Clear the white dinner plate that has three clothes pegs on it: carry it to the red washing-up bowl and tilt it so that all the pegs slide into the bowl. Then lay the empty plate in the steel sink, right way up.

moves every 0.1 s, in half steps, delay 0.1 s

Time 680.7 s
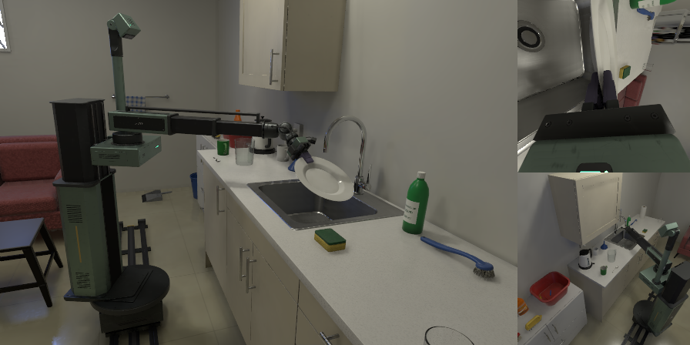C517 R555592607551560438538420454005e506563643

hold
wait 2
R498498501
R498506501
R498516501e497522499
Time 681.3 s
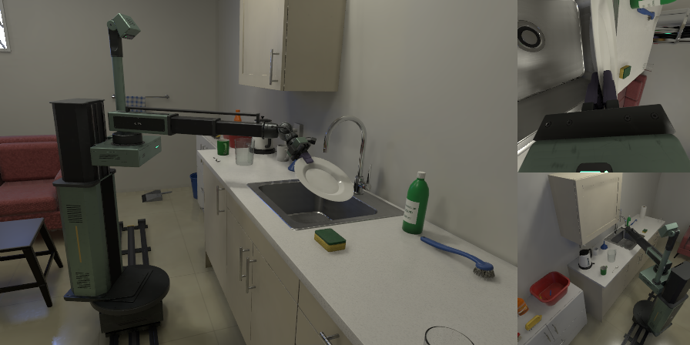C517 R555593607551560438538420454005e506564643

R499528498e497530499
R499536498e499540498
R498544501e500544500
R498552501e502542499
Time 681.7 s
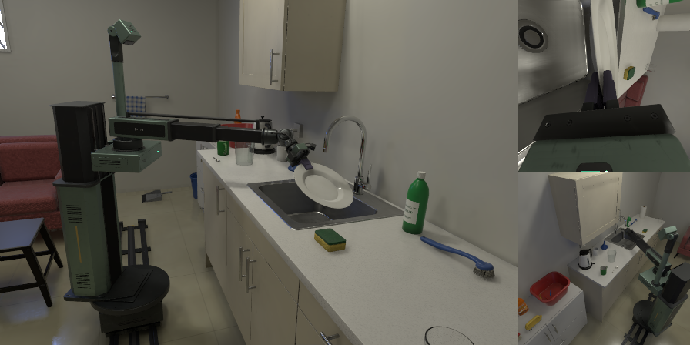C517 R555602607551560439538420454005e506573642

R500550500e502544499
R500546500e500542500
R498544501e497542502
R498544501e497542502
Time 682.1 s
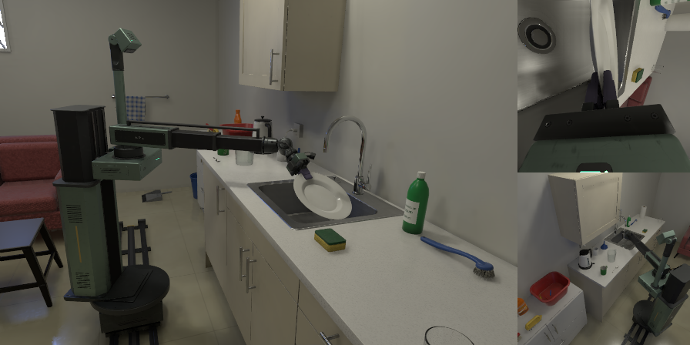C517 R555613607550561439539421453005e506583642

R498544501e497542502
R498546501e498542501
R498546501e498542501
R500544500e498542501
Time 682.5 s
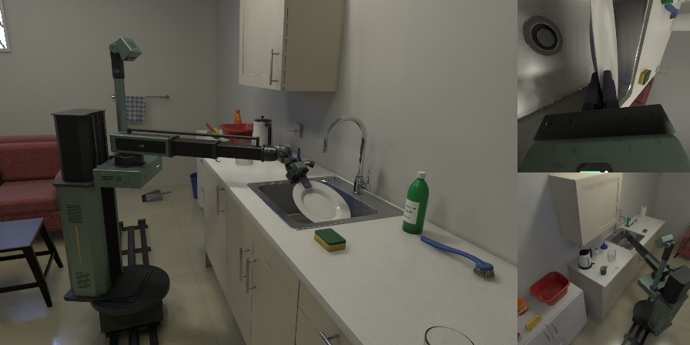C517 R555623607550562439539421453005e506593642

R498544501e498542501
R498544501e498542501
R498546501e497542499
R500544500e498542501
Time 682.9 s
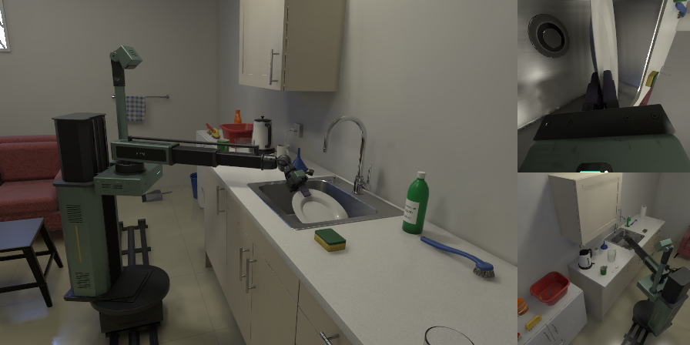C517 R555633607550561439539421453005e506603642

R499544498e498542501
R498544501e497542499
R498544501e498542501
R498538501e497542502
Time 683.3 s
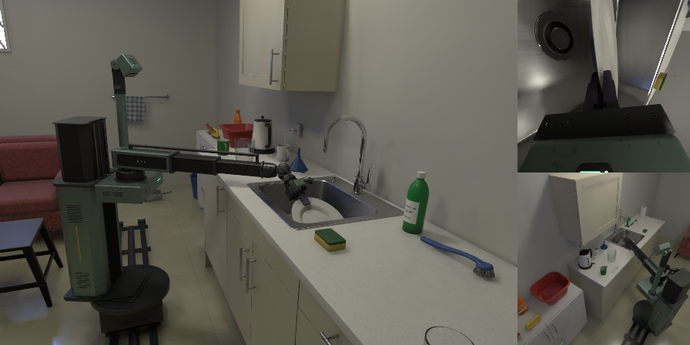C517 R555643607551561439539421453005e506613642

R500530500e495540503
R500518500e498526501
R498504501
hold
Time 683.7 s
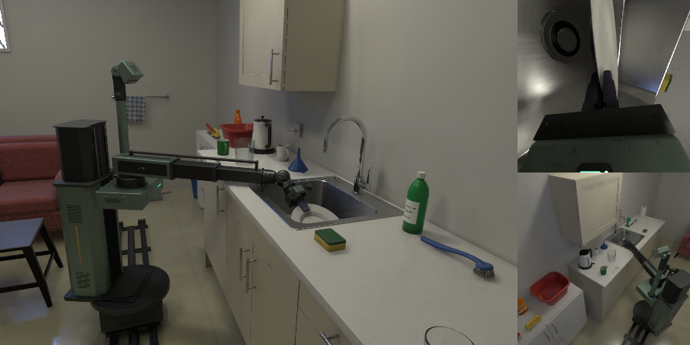C517 R555648607551559438538420454005e505619643

hold
R500496500
hold
R500498500500500500540
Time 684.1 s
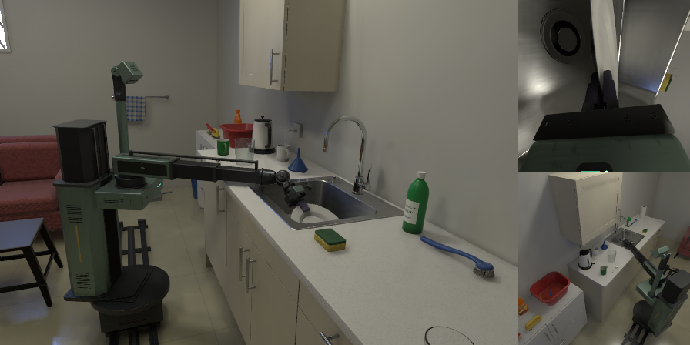C517 R555648607551559438538419454005e505619643

R500496500500500500540
R500496500499498498540
R500498500499498498540
R498498501500500500540
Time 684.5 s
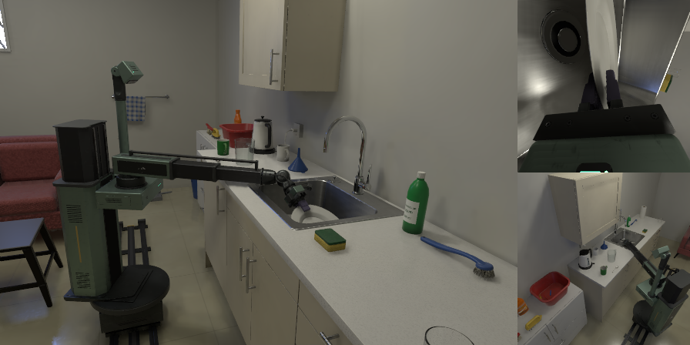C517 R555648607552560439538420454026e505619642

R498498501500500500540
R500496500500500500540
R500498500498500501540
R500500500498500501540
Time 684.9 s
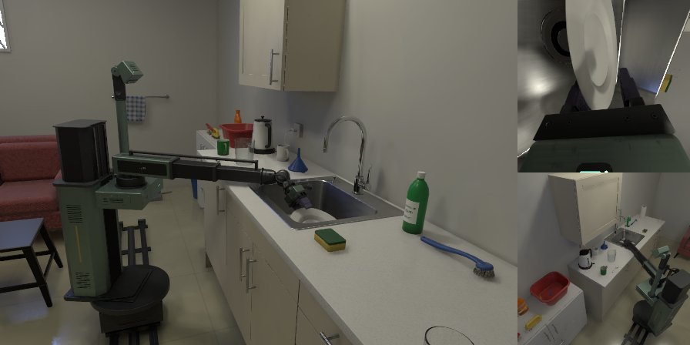C517 R555648607552560438538420454062e506619642

R498500501500500500532
hold
R500500500
hold
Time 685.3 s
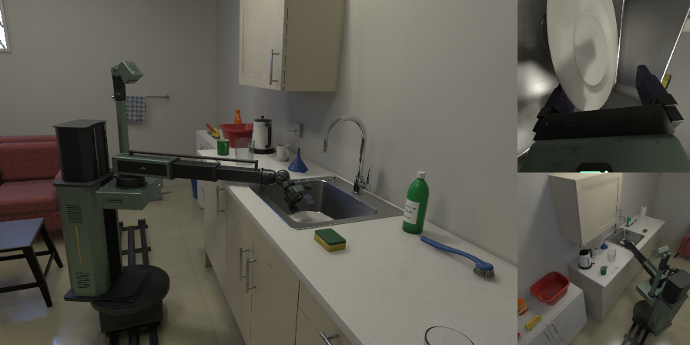C517 R555648607552559438538420455094e505619643

R498512501506500506500
R496524505515500512500
R494532506520500516500
R494534506522500519500
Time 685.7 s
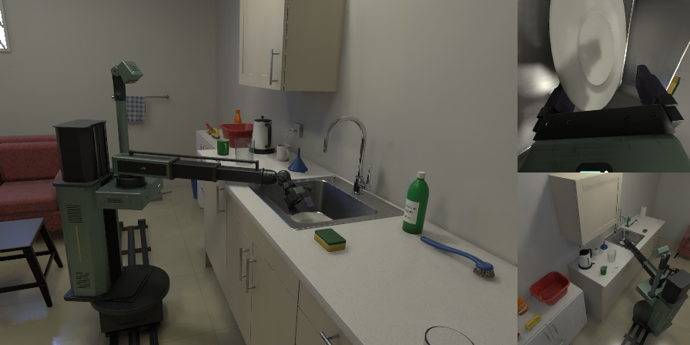C517 R554652608547568444544427447094e507619641

R493534507522500519500
R494532509522500519500
R494528509522500519500
R496526508521500517500
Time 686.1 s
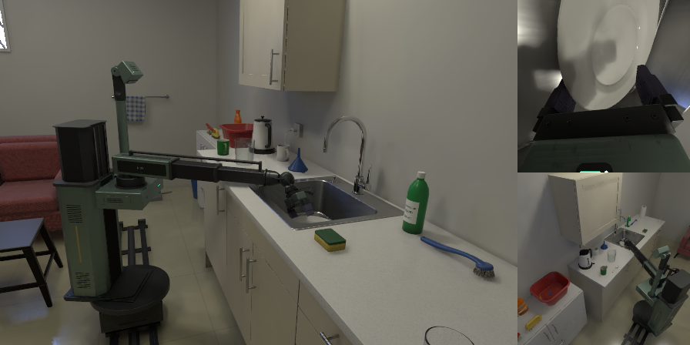C517 R553659610536582457553443437094e511619637

R494520506516500513500
R493514507512500511500
R491508508507500507500
R491502511
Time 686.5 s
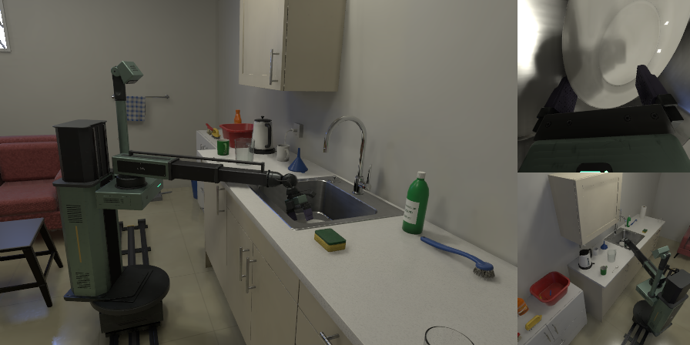C517 R552662611530589464557454432094e513619635

R487500516
R482500519
R487500516
hold
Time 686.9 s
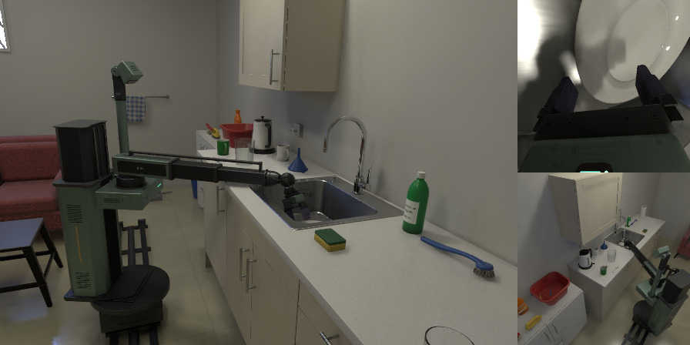C517 R549662615529589465557454432094e510619638

hold
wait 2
R500496500
R500486500e499486498
R500474500e499474498
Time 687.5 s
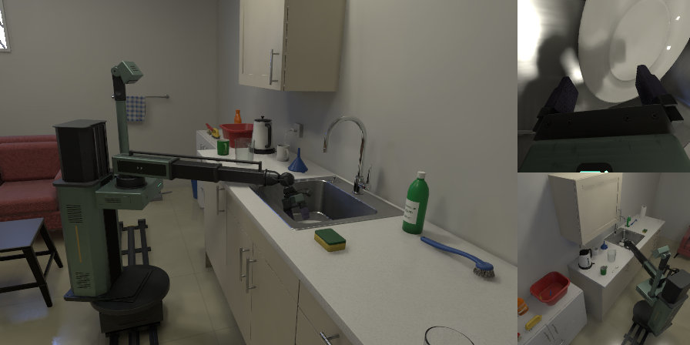C517 R549662615529589465557454432094e510618638

R500464500e500464500
R500456500e498460501
R500448500e497456502
R500444500e495456503
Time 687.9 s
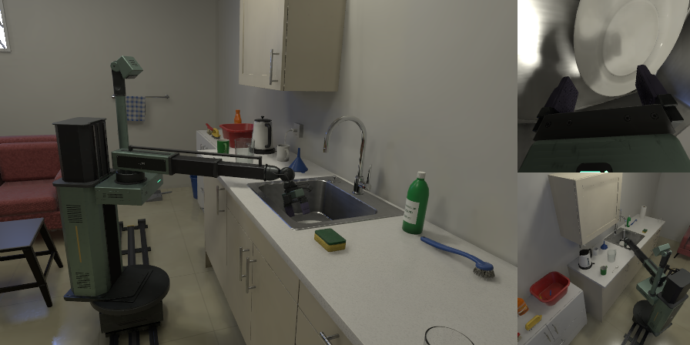C517 R549653615530589464557454432094e510609638

R498446501e497458502
R500448500504500502500e498458501
R500446500e500458500
R500448500e498458501
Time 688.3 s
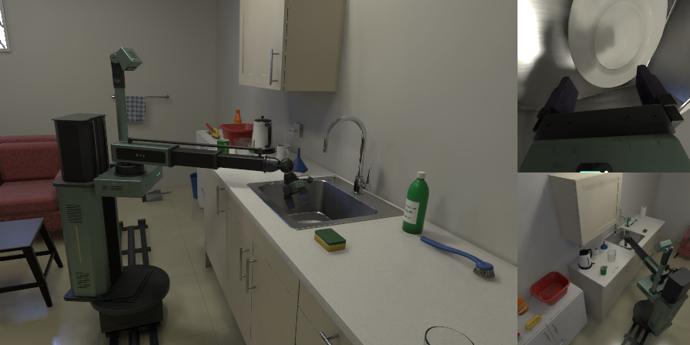C517 R549643615530588464557453432094e509599638

R500448500e500458500
R500446500e498458501
R500448500e498458501
R500446500e500456500
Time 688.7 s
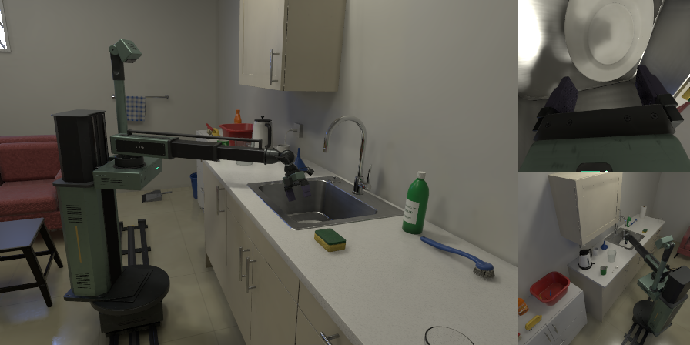C517 R548633615530588464557453432094e509589638

R500448500e500458500
R500448500e500458500
R500448500e500458500
R500448500e500458500
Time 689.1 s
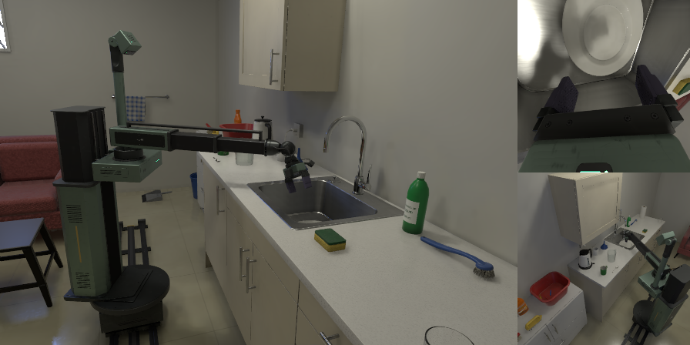C517 R549623615530588464557453432094e509579638

R500456500e502458499
R500466500e503464498
R500480500e502480499
hold
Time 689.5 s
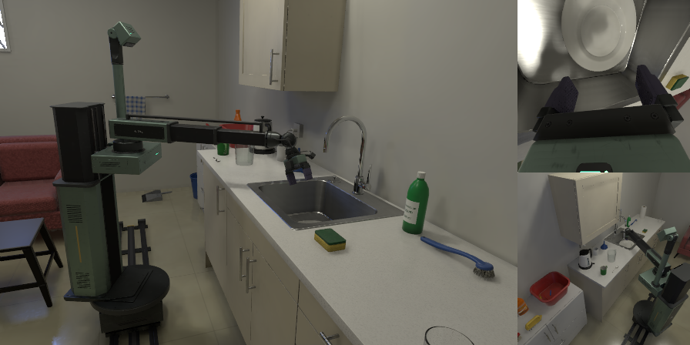C517 R548615615529589465557454432094e510571638

hold
hold
hold
hold
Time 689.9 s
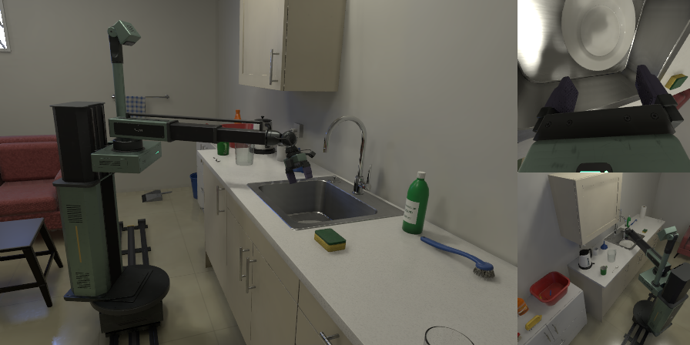C517 R548614615529589465557454432094e510571638

hold
hold
hold
hold
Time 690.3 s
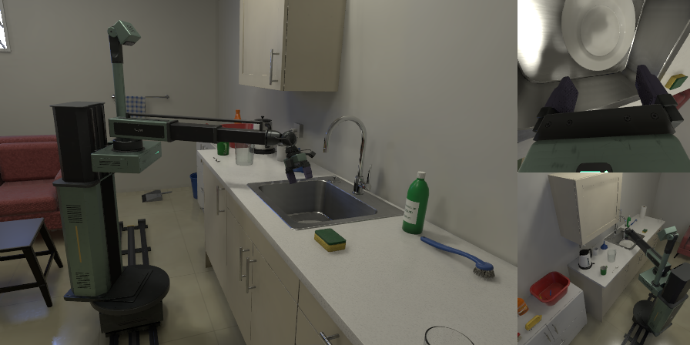C517 R548614615529589465557454432094e510571638

hold
hold
hold
hold
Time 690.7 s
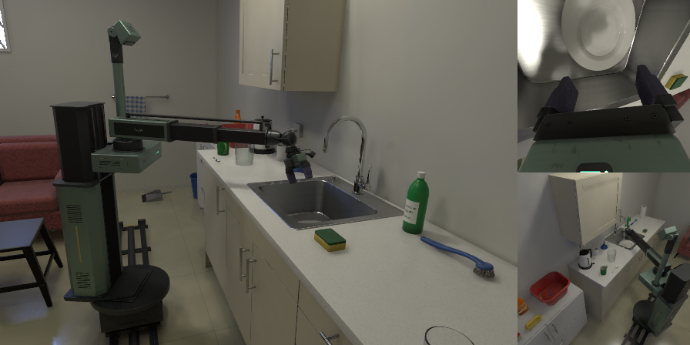C517 R548614615529589465557454432094e510571638

done
